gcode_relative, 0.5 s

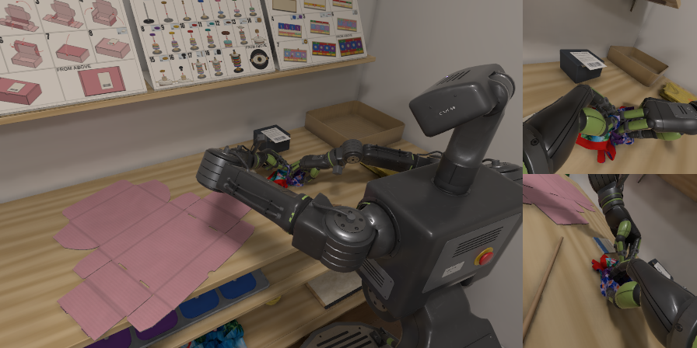R 528 3 763, 19 18 -97, 70 66 26, 23, tips 13 50 120, 21 88 125, 4 88 125, -11 43 56, -22 42 51. L 582 49 807, -31 -76 -57, -93 38 0, 0, tips 16 -42 123, 24 -52 126, 6 -49 123, -9 -37 59, -21 -38 54. Base. Camera -291 546 1466, 75 -34 -57, -40 -91 2

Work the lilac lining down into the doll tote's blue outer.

T1 G91 G1 X-0.3 Y-0.3 Z-0.9 A-1.9 B2.0 C0.0 S33.5
T2 G91 G1 X4.1 Y7.0 Z-0.6 A0.0 B0.0 C0.0 S0.3
